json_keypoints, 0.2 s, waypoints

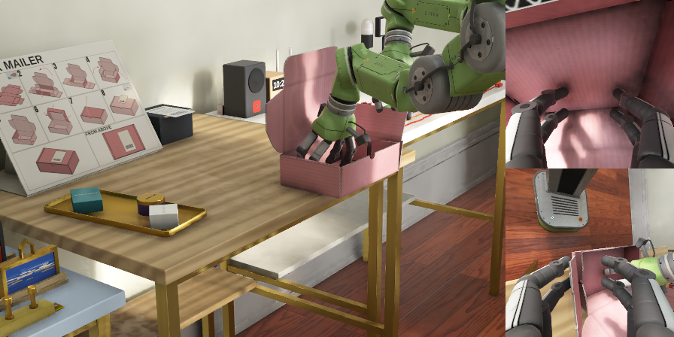R 451 -179 913, -23 50 -83, 7 86 50, 43, tips 18 -34 147, 18 25 147, -18 25 147, -18 -33 148. L 530 -19 805, 37 -8 -93, 19 98 -1, 65, tips 18 41 147, 18 -39 146, -18 -41 146, -18 41 147. Base. Camera -417 1338 1316, 62 -73 -29, -77 -64 -3
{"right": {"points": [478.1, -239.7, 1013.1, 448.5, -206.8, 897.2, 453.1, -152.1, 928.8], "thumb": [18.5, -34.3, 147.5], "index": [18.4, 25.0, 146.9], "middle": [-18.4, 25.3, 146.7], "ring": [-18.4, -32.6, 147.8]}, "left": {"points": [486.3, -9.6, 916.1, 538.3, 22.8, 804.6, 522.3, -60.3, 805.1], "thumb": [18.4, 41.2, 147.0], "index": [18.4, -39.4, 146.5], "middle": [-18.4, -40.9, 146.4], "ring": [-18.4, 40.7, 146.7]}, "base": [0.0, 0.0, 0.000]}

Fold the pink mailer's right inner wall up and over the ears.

{"right": {"points": [486.9, -209.7, 1016.0, 459.9, -170.4, 903.4, 462.9, -129.6, 926.7], "thumb": [18.5, -22.1, 145.5], "index": [18.4, 16.5, 144.9], "middle": [-18.4, 17.3, 144.7], "ring": [-18.4, -18.1, 144.7]}, "left": {"points": [483.3, -6.7, 896.9, 534.7, 25.8, 785.3, 518.6, -56.6, 785.5], "thumb": [19.0, 40.2, 147.6], "index": [18.4, -39.4, 148.4], "middle": [-18.4, -40.5, 146.4], "ring": [-18.4, 40.4, 146.7]}, "base": [-0.1, -0.4, 0.000]}
